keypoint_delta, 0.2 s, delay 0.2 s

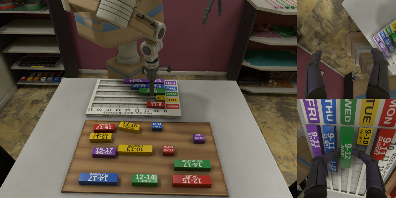R 18 619 832, 2 99 14, -2 14 -99, 24, tips 0 -21 145, 0 19 146. L 303 370 1075, 0 100 0, -66 0 -75, 126, tips 0 75 146, 0 -74 147. Base. Camera 661, 0 63 78, 100 0 0

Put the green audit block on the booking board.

R501505500501501485502497513t500516494i500476490 L500500500500499500500499500 B500500500
